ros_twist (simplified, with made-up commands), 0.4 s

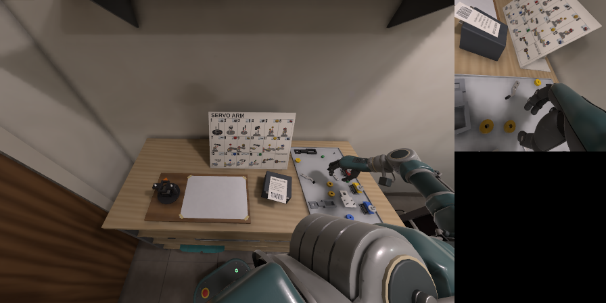R 186 -667 92, 0 -2 -100, 95 30 0, 37, tips 15 21 125, 24 73 126, 6 73 125, -10 40 66, -21 39 60. Base. Head -29 50. Camera 117 -44 703, 56 -31 -77, -49 -87 0

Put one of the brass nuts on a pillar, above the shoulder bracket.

twist: {linear: {x: 0.001, y: 0.002, z: -0.013}, angular: {x: 0.02, y: 0.00, z: 0.01}}
gripper: {position: 0.037}
thumb: {thumb_x: 0.000, thumb_y: 0.000, thumb_z: 0.000}
index: {index_x: 0.000, index_y: 0.000, index_z: 0.000}
middle: {middle_x: 0.000, middle_y: 0.000, middle_z: 0.000}
ring: {ring_x: 0.000, ring_y: 0.000, ring_z: 0.000}
little: {little_x: 0.000, little_y: 0.000, little_z: 0.000}
cmd_vel: {linear: {x: 0.000, y: 0.000}, angular: {z: 0.000}}
head: {pan: 0.00, tilt: 0.00}
